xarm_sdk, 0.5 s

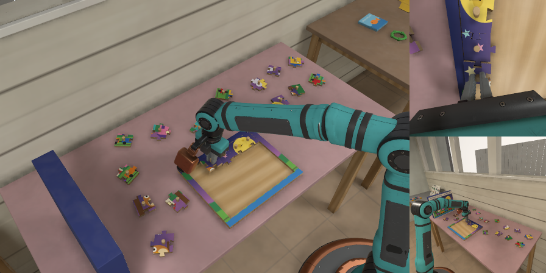R 657 310 42, 0 0 -100, -94 -34 0, 11. Camera -29 746 1099, 56 -33 -76, -51 -86 0
arm.set_servo_cartesian([657.1, 309.9, 41.5, 179.9, -0.2, -69.8])
arm.set_gripper_position(81)

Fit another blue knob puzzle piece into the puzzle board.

arm.set_servo_cartesian([657.5, 310.0, 28.0, 179.8, -0.2, -69.9])
arm.set_gripper_position(1)
